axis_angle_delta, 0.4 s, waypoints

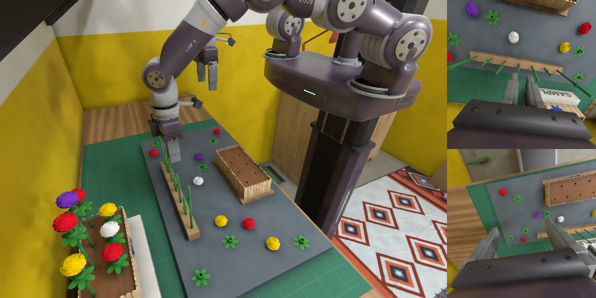R 338 -239 291, 1 0 -100, 1 100 0, 94. L 541 -3 185, -2 1 -100, 2 100 1, 18. Base. Camera 643 526 564, -36 -74 -57, -90 44 0

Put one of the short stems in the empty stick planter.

right position: -0.1 0.1 0.0; rotation: -0.29 0.83 -0.48 0.1
left position: 0.7 -0.8 -9.4; rotation: -0.57 -0.82 -0.02 1.0
base: 0.0 0.0 0.0
